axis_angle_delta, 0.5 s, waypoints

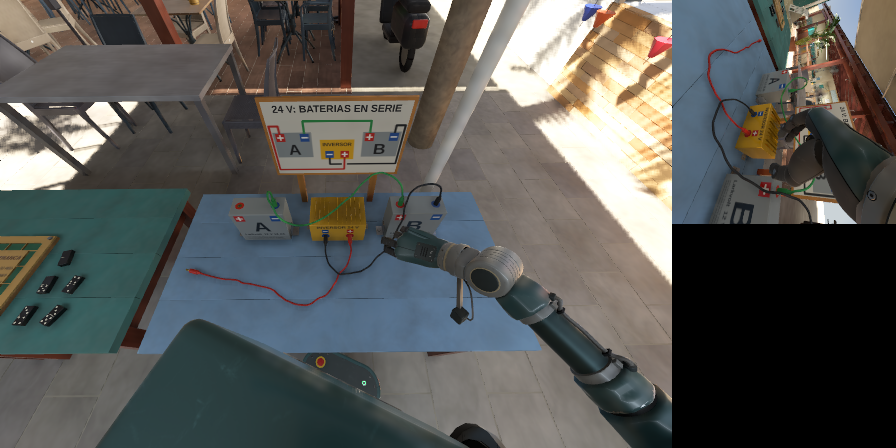R 436 -31 1000, 56 26 -78, -22 96 16, 42, tips 15 18 124, 24 75 126, 6 75 125, -10 40 66, -21 39 60. Base. Head 22 57. Camera 120 18 1522, 51 21 -83, 38 -93 -1

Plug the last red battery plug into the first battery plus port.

position: -0.1 0.1 0.0; rotation: -0.62 -0.78 -0.14 0.1; gripper: 4.2; thumb: 0.0 -0.1 0.0; index: 0.0 0.0 0.0; middle: 0.0 0.1 0.0; ring: 0.0 0.0 0.0; little: 0.1 0.0 0.0
base: -7.0 10.0 6.8
